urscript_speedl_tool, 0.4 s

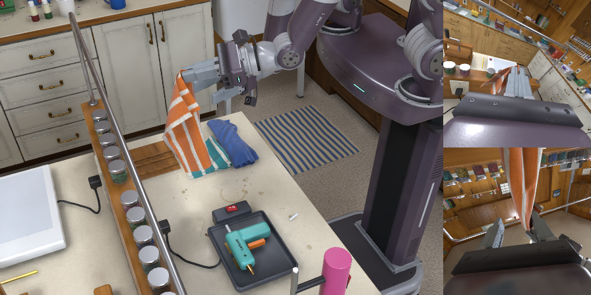R -65 657 995, -76 0 -65, 65 1 -76, 60. L -99 565 926, -98 18 -5, -10 -26 96, 3. Base. Camera 1780, -3 64 77, 100 4 0

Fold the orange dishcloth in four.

speedl(in_tool([0.033, -0.002, -0.053, 0.02, 0.03, 0.00]), a=5) # right
rq_move(92) # right
speedl(in_tool([-0.011, -0.005, -0.003, 0.10, -0.32, -0.13]), a=5) # left
rq_move(243) # left
set_base([0.000, 0.000, 0.000])
